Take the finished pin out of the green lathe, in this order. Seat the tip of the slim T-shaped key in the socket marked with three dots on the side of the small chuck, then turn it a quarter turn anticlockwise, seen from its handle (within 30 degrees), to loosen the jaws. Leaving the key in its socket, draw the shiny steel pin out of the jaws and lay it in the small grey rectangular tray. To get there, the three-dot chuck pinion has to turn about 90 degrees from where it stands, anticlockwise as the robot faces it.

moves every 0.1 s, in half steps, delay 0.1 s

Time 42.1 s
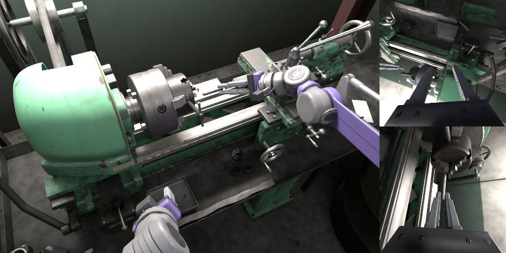C552 R524667411420548536476420555010e598611291 L481656314490577563424535446050e544594188

R504574419466504498500
R491580424464506496500
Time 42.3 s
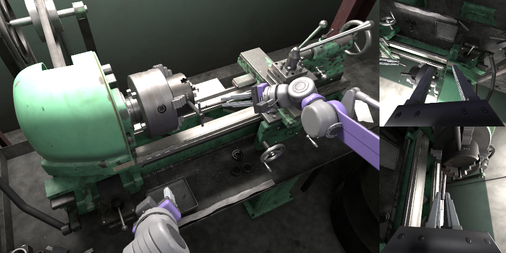C552 R526673402420551533478425562010e599607286 L481656314490577564424535446050e544594188

R477582429464508494500
R469582431464510494500
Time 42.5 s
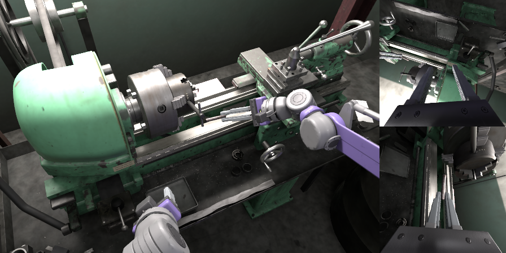C552 R525682393422556527479434572010e598606285 L481656314490577563424535446050e544594188

R462584436464510494500
R456582441465512492500
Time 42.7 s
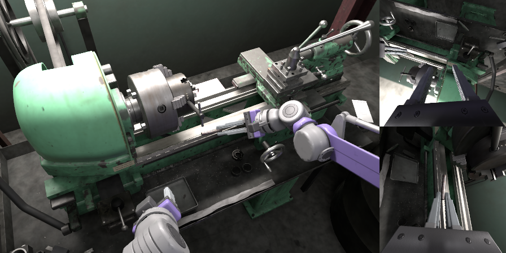C552 R522691386424561523480445581010e597607284 L481656314490577563424535446050e544594188

R451582444465514490500
R450582443467516490500
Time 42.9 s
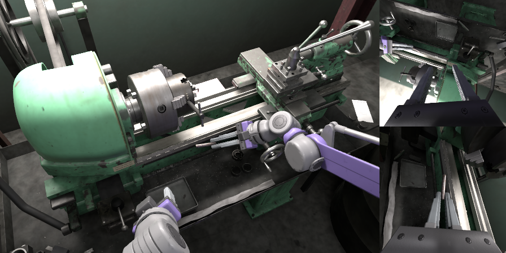C552 R517700379426565518483456588010e594608286 L481656314490577563424535446050e544594188

R449580445469516491500
R448580449472518489500
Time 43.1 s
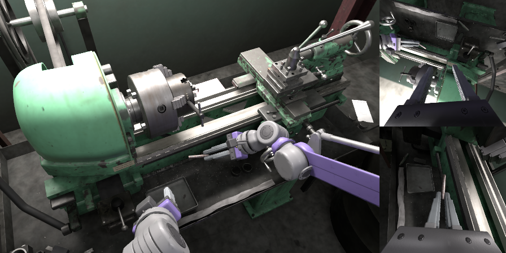C552 R512709373429570514487468594010e591610287 L481656314490577563424535446050e544594188

R448580449472518487500
R446578449476518488500
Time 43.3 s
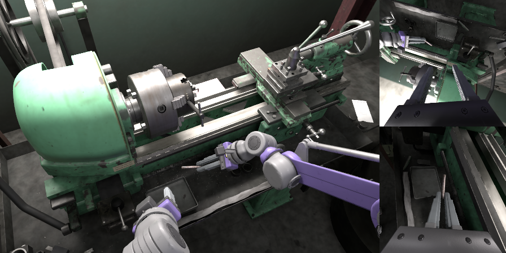C552 R506718368433573511492479597010e587613289 L481656314490577563424535446050e544594188

R448578451478518489500
R450576451482516490500
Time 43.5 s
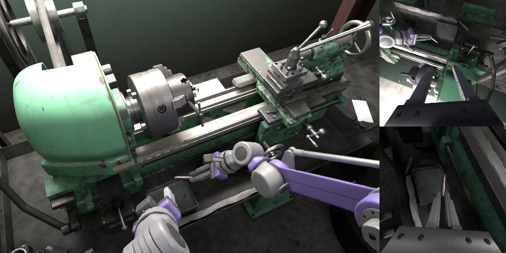C552 R500726362437577508498488599010e582616291 L481656314490577563424535446050e544594188

R458562459485514492500
R468546470489510493500
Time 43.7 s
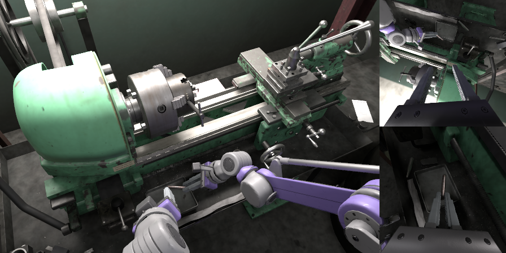C552 R495735357440580506504495600010e577621292 L481656314490577563424535446050e544594188

R483526484495506497500 L500500500
hold
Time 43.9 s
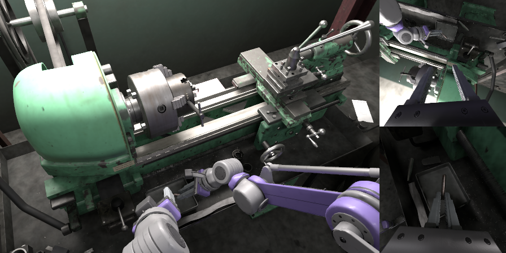C552 R491740353443582505508499600010e573623293 L481656314490577563424535446050e544594188

R500498500
R500498500
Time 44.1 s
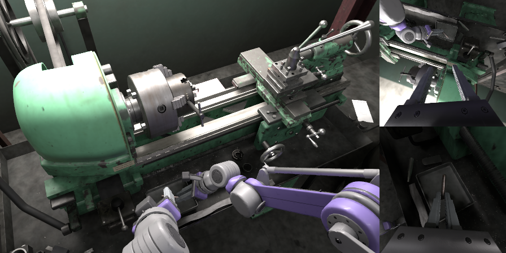C552 R490741353443582505509500600010e573624293 L481656314490577563424535446050e544594188

R500502500
R499514504
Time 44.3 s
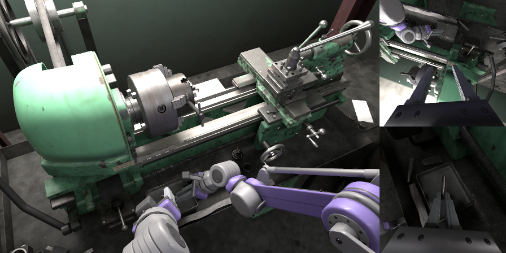C552 R490741353443582505509500600010e573624293 L481656314490577563424535446050e544594188

R499526506
R497534505
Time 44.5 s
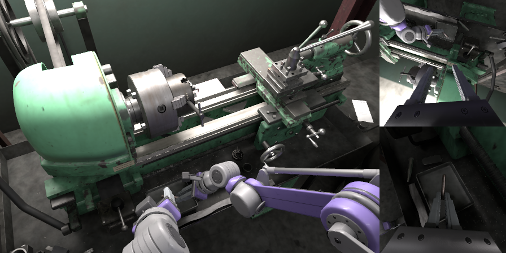C552 R490742353443582505509500600010e572625294 L481656314490577563424535446050e544594188

R497534505
R499524504
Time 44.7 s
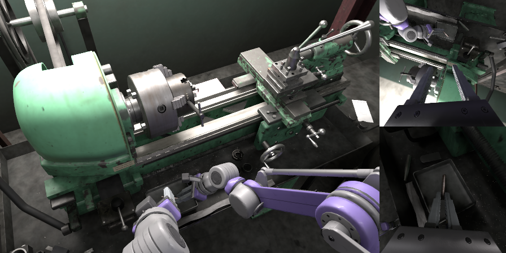C552 R490746353443582505509500600010e571628295 L481656314490577563424535446050e544594188

R500514502
R500506500
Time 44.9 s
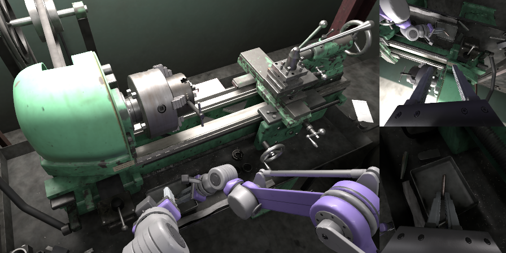C552 R489749354443582505509500600010e570630296 L481656314490577563424535446050e544594188

hold
hold
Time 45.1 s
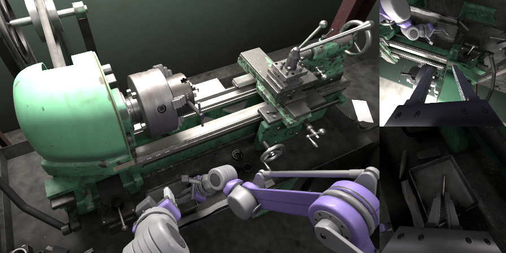C552 R489750354443582505509500600010e570630297 L481656314490577563424535446050e544594188

R500500500500500500513
hold
hold
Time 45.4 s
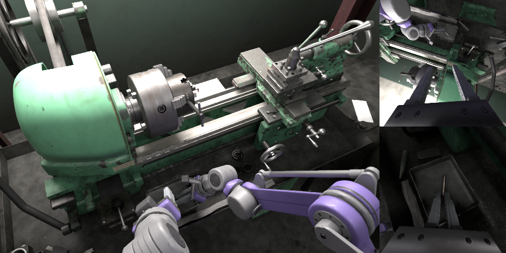C552 R489750354443582505509500600010e570630297 L481656314490577563424535446050e544594188

hold
hold
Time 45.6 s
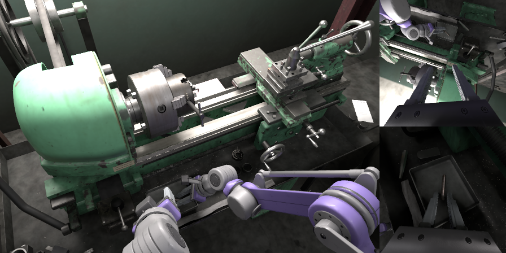C552 R489750354443582505509500600023e570630297 L481656314490577563424535446050e544594188

hold
R504488499500500500504
R511470498
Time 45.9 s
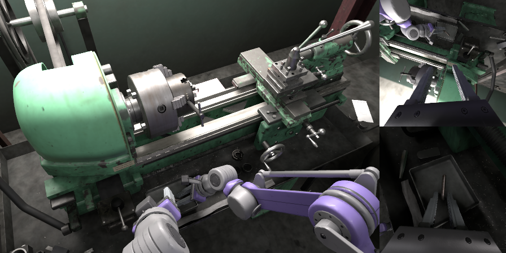C552 R489750354443582505509500600023e570630297 L481656314490577563424535446050e544594188

R517448496500500500514
R518428492
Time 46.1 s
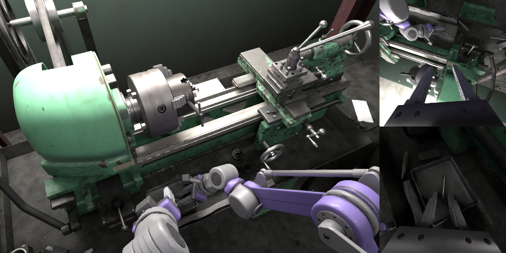C552 R490747354443582505509500600027e571628296 L481656314490577563424535446050e544594188

R524420483500500500508
R533422471
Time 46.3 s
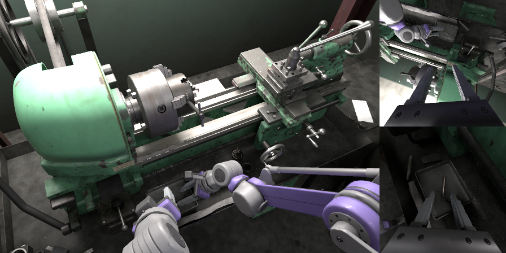C552 R493739353443582505509500600041e574622292 L481656314490577563424535446050e544594188

R544426463500500500505
R547428457
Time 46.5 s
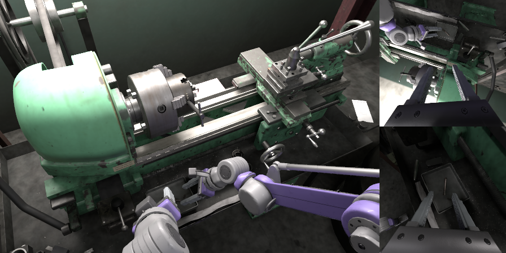C552 R496731350443582505509500600048e579615288 L481656314490577563424535446050e544594188

R549430458500500500505
R549432458
